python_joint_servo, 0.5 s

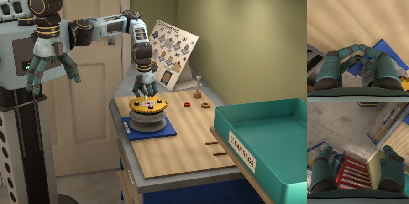R joints 132 17 -126 49 -47 102 114, 560 -191 372, 0 0 -100, 0 100 0, 112, tips 19 -66 131, 19 66 131, -19 66 131, -19 -66 131. L joints 69 95 -79 132 -98 84 49, 331 369 79, -1 7 -100, 98 20 0, 0, tips 19 8 128, 19 -4 127, -19 -14 130, -19 14 131. Torso joints 717. Base. Camera 1507 -717 785, -66 63 -41, 69 72 0
right.servo_j([2.303, 0.291, -2.201, 0.857, -0.818, 1.778, 1.989])
right.gripper.move(0.112)
right.move_thumb(0.019, -0.066, 0.131)
right.move_index(0.019, 0.066, 0.131)
right.move_middle(-0.019, 0.066, 0.131)
right.move_ring(-0.019, -0.066, 0.131)
left.servo_j([1.203, 1.663, -1.380, 2.299, -1.712, 1.466, 0.853])
left.gripper.move(0.000)
left.move_thumb(0.019, 0.008, 0.128)
left.move_index(0.019, -0.004, 0.127)
left.move_middle(-0.019, -0.014, 0.130)
left.move_ring(-0.019, 0.014, 0.131)
torso.move(0.717)
base.move(0.000, 0.000, 0.000)

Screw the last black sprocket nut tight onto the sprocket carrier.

left.servo_j([1.307, 1.510, -1.207, 2.210, -1.512, 1.724, 1.709])
left.move_thumb(0.019, 0.005, 0.127)
left.move_index(0.019, 0.002, 0.125)
left.move_middle(-0.019, 0.002, 0.124)
left.move_ring(-0.019, 0.000, 0.124)
